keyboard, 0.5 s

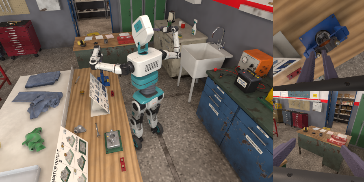R 245 671 2061, -66 19 72, 75 6 66, 128. L -451 1017 1722, 0 100 0, 23 0 97, 20. Base. Camera 1235, -1 62 78, 100 2 0

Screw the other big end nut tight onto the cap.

L> q56 x20
